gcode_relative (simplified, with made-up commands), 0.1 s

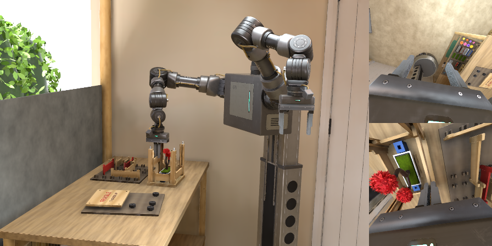R 471 -246 121, 0 -1 -100, 80 -60 0, 5. L 280 611 383, -1 0 -100, 89 -46 -1, 80. Base. Camera 1182 1769 618, -39 -91 -15, -92 39 2

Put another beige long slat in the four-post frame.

T1 G91 G1 X0.4 Y0.1 Z-12.5 A0.0 B0.0 C0.0 S0.0
